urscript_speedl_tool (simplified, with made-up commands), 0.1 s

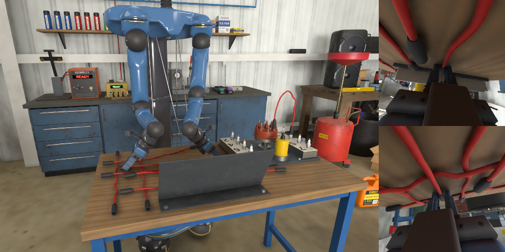R -295 497 976, -63 76 -12, 18 0 -98, 18. L 148 497 1084, 67 71 20, -28 0 96, 18. Base. Camera 515, 0 30 96, 100 0 0

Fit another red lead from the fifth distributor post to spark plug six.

right: speedl(in_tool([-0.055, 0.009, -0.097, 0.00, 0.00, 0.00]), a=5)
right: rq_move(255)
left: speedl(in_tool([-0.070, 0.001, -0.085, 0.06, 0.00, -0.07]), a=5)
left: rq_move(255)
set_base([0.000, 0.000, 0.00])
